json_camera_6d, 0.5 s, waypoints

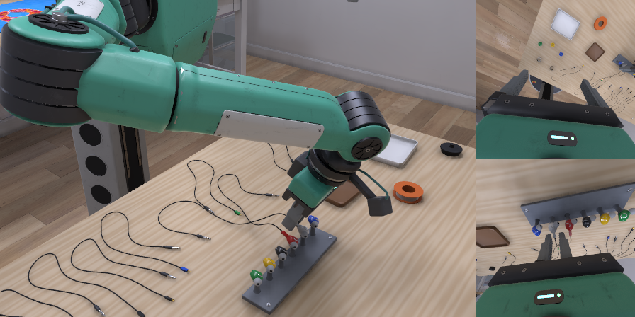R 90 96 751, -31 66 68, -62 41 -67, 15. L 232 -334 916, 0 85 52, -31 49 -81, 110. Camera 525, 0 -86 -52
{"right": {"position": [0.090, 0.096, 0.751], "rotation": [0.727, 0.626, -0.284, -0.615, 0.408, -0.674], "gripper": 0.015}, "left": {"position": [0.232, -0.334, 0.916], "rotation": [0.952, 0.163, -0.260, -0.307, 0.495, -0.813], "gripper": 0.110}}

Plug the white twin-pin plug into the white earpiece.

{"right": {"position": [0.103, 0.043, 0.707], "rotation": [0.725, 0.630, -0.279, -0.614, 0.406, -0.677], "gripper": 0.053}, "left": {"position": [0.233, -0.334, 0.916], "rotation": [0.952, 0.162, -0.260, -0.307, 0.494, -0.813], "gripper": 0.110}}
